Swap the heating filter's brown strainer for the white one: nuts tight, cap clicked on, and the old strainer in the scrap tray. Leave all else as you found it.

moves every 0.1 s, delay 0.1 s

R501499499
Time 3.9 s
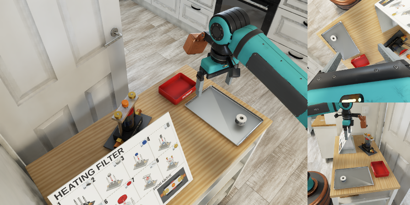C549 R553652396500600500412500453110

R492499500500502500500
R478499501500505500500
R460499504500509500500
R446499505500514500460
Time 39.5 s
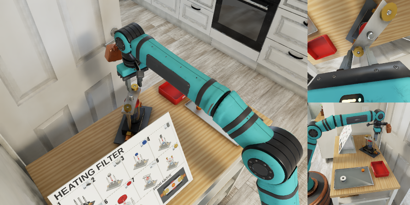C549 R483681423500600500415500448038

R502499500500573500500
R502499500501573500500
R501498500501573500500
R501498499500573500500
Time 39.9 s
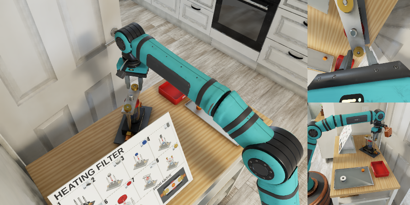C549 R483681423500600500404500527038

R501498499500573500500
R501499499499573500500
R502499500500572499500
R502499500500572499500
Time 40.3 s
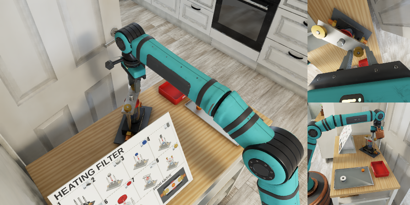C549 R483681423500600500454500589038

R502499500500569500500
R501498499500555500500
R501498499500538500500
hold
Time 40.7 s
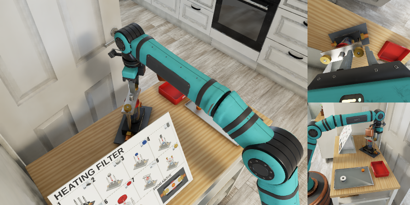C549 R483681423500600501528499596038

R501499500499508500500
hold
hold
hold
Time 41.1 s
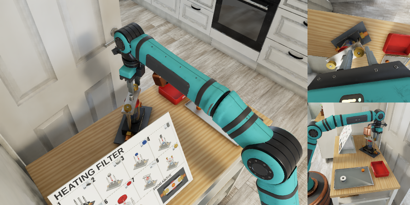C549 R483681423501600500544500590038

R502498499500500500462
hold
hold
hold
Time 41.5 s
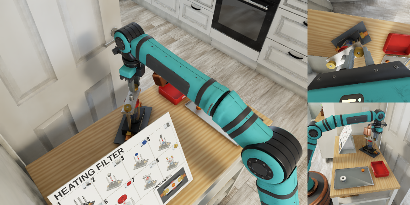C549 R483681423501600499544500590027

R501498500500495501500
R501498500500475501500
R501498500500454501500
R501498500500437501500
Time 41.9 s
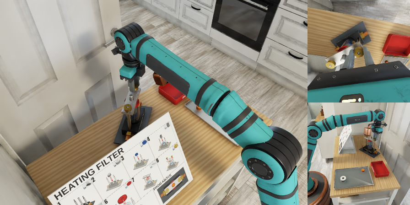C549 R483681423501600499539500592027

R501498500500431501500
R501498500500429501500
R501498500500428501500
R501498500500428501500
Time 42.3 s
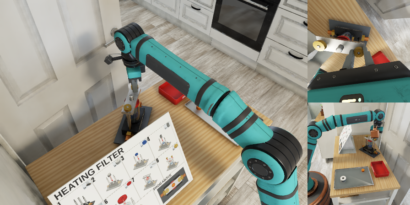C549 R483681423501600500468500595027

R501498500500428501500
R501498500500428501500
R501498500500428501500
R501498500499428501500
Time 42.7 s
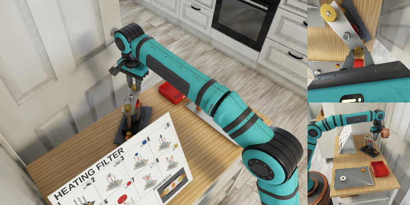C549 R483681423501600500409500542027

R501498500499428500500
R501498500499428500500
R501498501500428501500
R501498501500428501500
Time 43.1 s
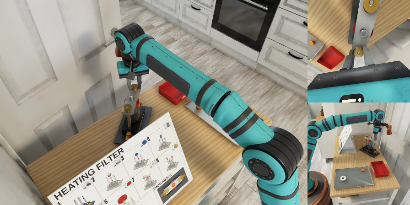C549 R483681423501600500407501463027

R501498500500429501500
R500498500499429501500
R500498500499428500500
R500498500499428500500
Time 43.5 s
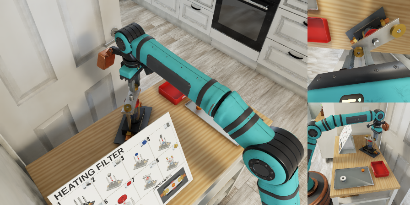C549 R483681423500600501461501408027

R500498500499428500500
R500498500499428500500
R500498500499428500500
R500498500499428500500
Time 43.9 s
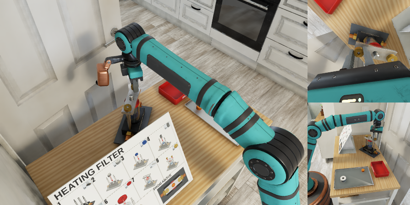C549 R483681423500600501540501408027

R501498500499428500500
R501498499499428500500
R501498499499428500500
R501498499499430500500
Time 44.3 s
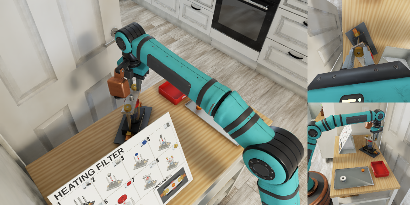C549 R483680423500600500594501466027

R501498499500446499500
R501498499500468499511
hold
R501499500499499500500
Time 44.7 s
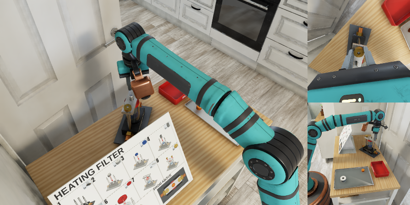C549 R483680423500600500595500530038

R501499500499518500500
R501499500500541500500
R502498499500560500500
R502498499500570500500
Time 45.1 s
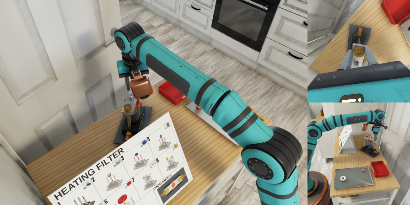C549 R483680423500600500599500517038

R502498499500572500500
R502498500500573500500
R501499500501573500500
R501498500501573500500
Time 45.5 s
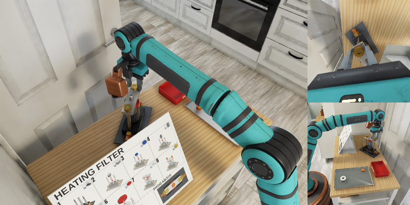C549 R483680423500600499582499442038

R501498499501573500500
R501498499501572501500
R502499499501572501500
R502499499501573501500
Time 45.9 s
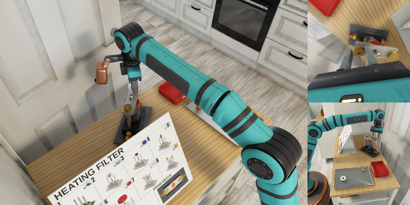C549 R483680423501600500514500401038

R502499500500573500500
R501499500500573500500
R501498500500573500500
R501498499501573500500
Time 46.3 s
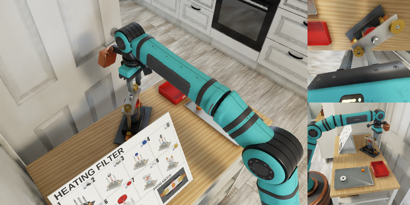C549 R483681423500600500437500422038

R502498499501573500500
R502498499500572500500
R502499500500572500500
R501498500500572500500
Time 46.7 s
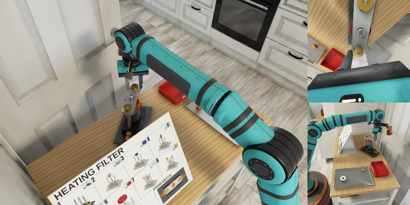C549 R483680423500600500400500493038

R501499500500573499500
R501498499500572499500
R501499499500565499500
R501498499500554500500
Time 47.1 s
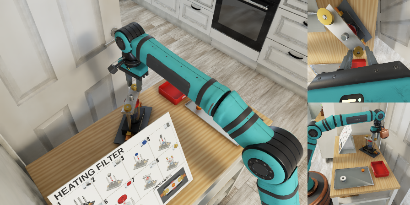C549 R483680423500600500426500567038

R502498499500536500500
hold
hold
R501499500
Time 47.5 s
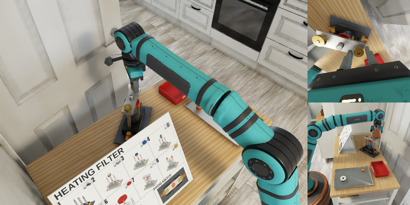C549 R483680423500600500467500594038

hold
hold
hold
R502498499500500500462
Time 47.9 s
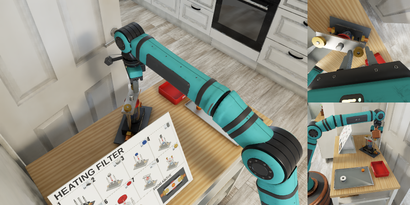C549 R483680423500600500468500595038

hold
hold
hold
R501498500500499500500
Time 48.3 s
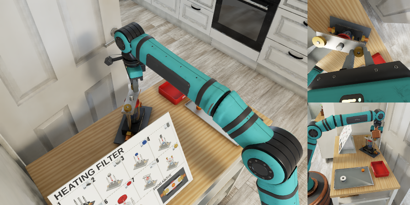C549 R483680423501600500468500595027

R501498500500482500500
R501498500500460500500
R501498500500440501500
R501498500500430501500
R501498500500428501500
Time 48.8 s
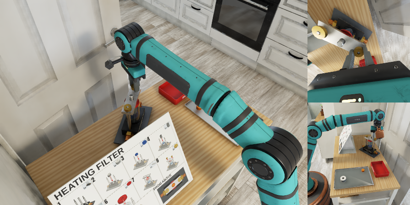C549 R483680423501600500439500579027

R501498500500427501500
R501498500500427501500
R501498500500427501500
R501498500500427500500
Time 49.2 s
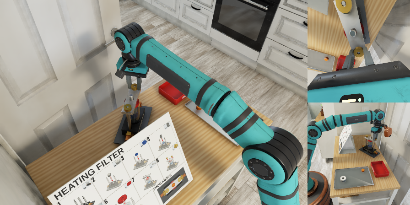C549 R483680423500600500400500510027

R501498500499427500500
R501498500499427500500
R501498500499427500500
R501498500499427501500
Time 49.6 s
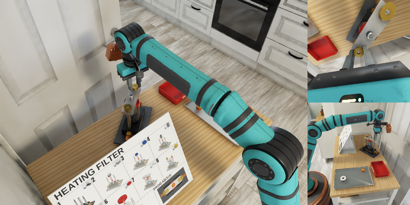C549 R483680423500600500425501434027

R501498500499427501500
R501498500499427500500
R501498500499427500500
R501498500499427500500
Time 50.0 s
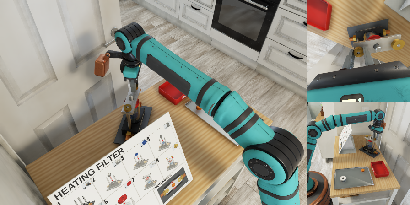C549 R483680423500600501497501400027

R501498500499427500500
R501498500499427500500
R501497500499427500500
R501496500499427500500
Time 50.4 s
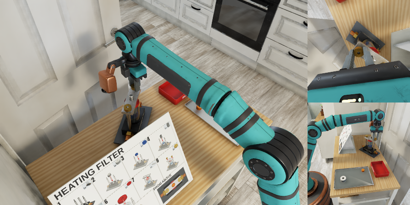C549 R483680423500600500570500429027

R501496500499427500500
R501496500500428500500
R501496500500444500500
R501497500501466500500
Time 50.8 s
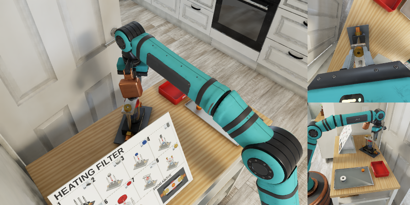C549 R483680423500600499600500493027

hold
hold
hold
R502498499500500500500
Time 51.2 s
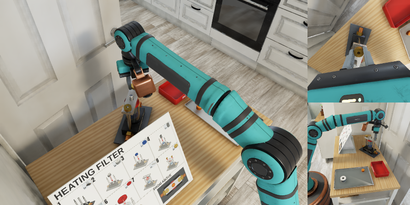C549 R483679423500600500595500532027

R502493499
R502479499
R504466502500504500500
R510461511500515500500
R518467522500529500500
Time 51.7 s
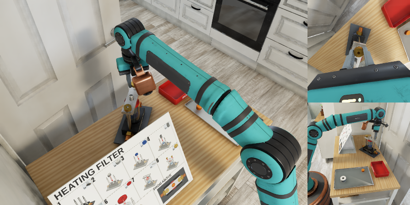C549 R483675423500600500595500532027

R526482533500543500500
R529498537500553500500
R529514535500559500500
R525525530501562500500
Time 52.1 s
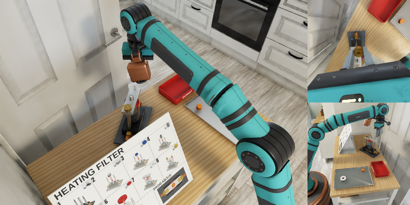C549 R489668432500600499600500492027

R520534524501562500500
R516539519501562500500
R514544516501562500500
R512549513500561501500
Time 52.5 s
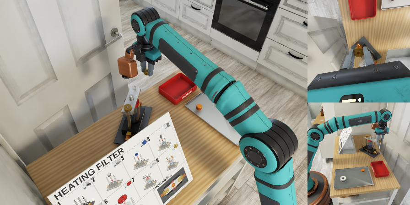C549 R496677441500600500572499430027

R510557511501557501500
R509564509501548501500
R508570507501531500500
R506570505
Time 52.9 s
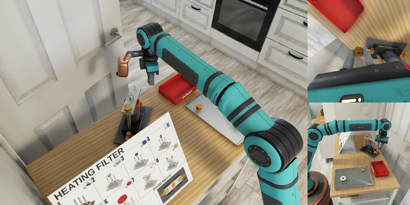C549 R499695446500600500515500401027

R504563502500505500500
R502552500
R501538500
R501526499
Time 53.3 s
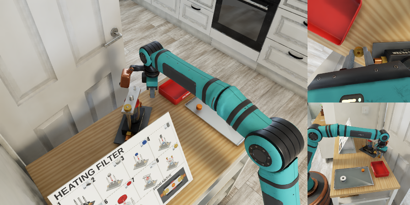C549 R500717447500600500501500400027

R501514500
R501505499
hold
hold
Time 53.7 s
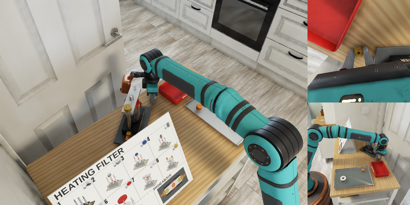C549 R500724447500600500501500400027

hold
hold
R501498500500500500515
hold
hold
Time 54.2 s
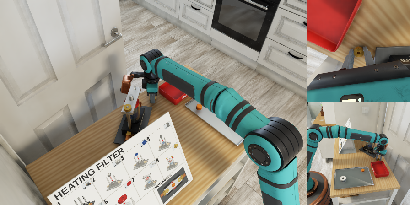C549 R500724447500600500501500400039

R501499499
R501496499
R501487499
R503475497500502500500
R509466489500510500500
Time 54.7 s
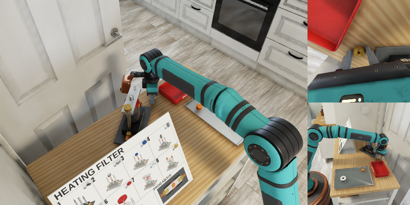C549 R500723447500600500501500400042

R516461479500522500500
R523458467500536500500
R526456459500547500500
R525456454500554500500
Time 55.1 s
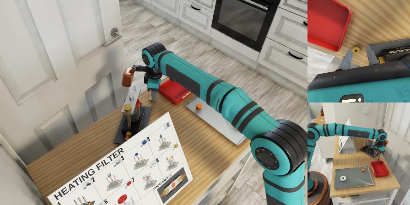C549 R504712442500600500482500402042

R521457454500558500500
R515459455500559500500
R510460457500560500500
R504460458500560500500
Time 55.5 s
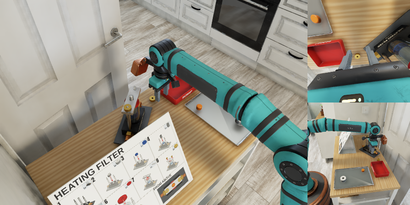C549 R511698428500600500428500430042

R498461459500560499500
R492461460500560499500
R485462462500559499500
R477464464500559500500
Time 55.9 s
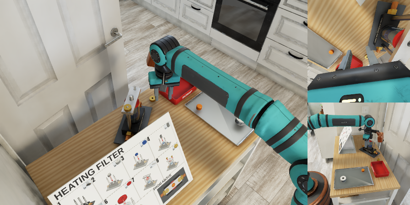C549 R511686415500600500400500490042

R470465467500560500500
R461468470500560500500
R452471474500559500500
R443478479499558500500
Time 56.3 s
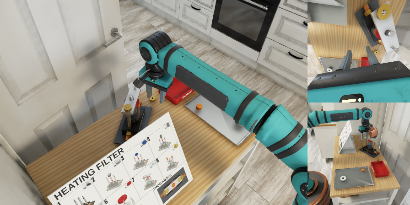C549 R503675404500600501416500554042

R440488484499553500500
R447502489499544500500
R460516493500532500500
R477530497500519500500
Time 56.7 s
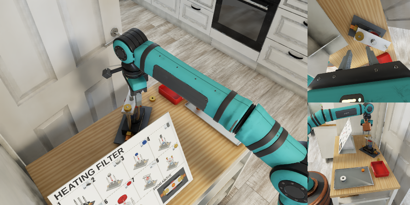C549 R485670397501600500462500593042

R490535498
R498527500
R501514500
hold
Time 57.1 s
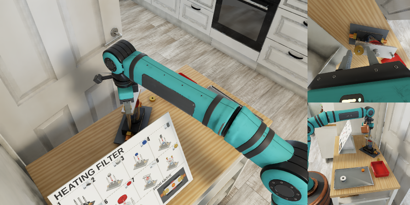C549 R478680396501600500478500598042

hold
hold
R502499500500500501460
R502499499500500501460
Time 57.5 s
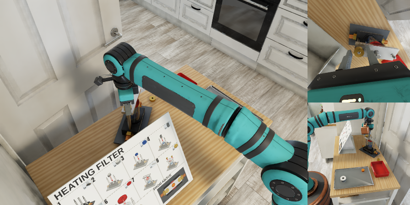C549 R478681396501600500478500598040

R502498499500500500470
R502498499500500500500
R502498499500493500500
R502498499500473500500
R502498499500452500500
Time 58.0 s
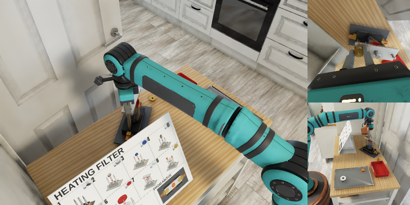C549 R478681397500600500477500597027

R502498499500436500500
R502498499500430500500
R502498499500429500500
R502498499500428500500
